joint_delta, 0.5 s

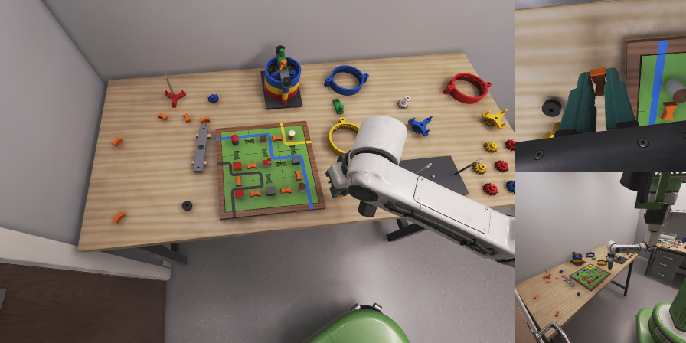R joints -69 -46 48 132 33 -96 53, 587 -124 53, 1 0 -100, 31 95 0, 15. Torso joints 547. Base. Head -30 65. Camera 495 165 645, 37 -21 -91, -50 -87 0

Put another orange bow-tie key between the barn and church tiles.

R244534659475561420674494 B500500500 E500499
